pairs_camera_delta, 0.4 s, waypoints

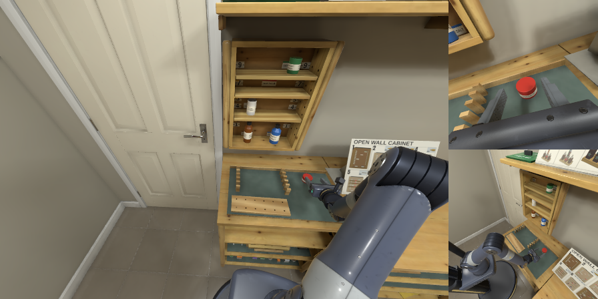R 468 158 774, 11 -33 94, 99 7 -10, 66. Base. Camera 1563, 0 -76 -65

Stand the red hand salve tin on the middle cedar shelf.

position x=+6 y=+6 z=+73 | base forward=+0 left=+0 turn_left=+0.0
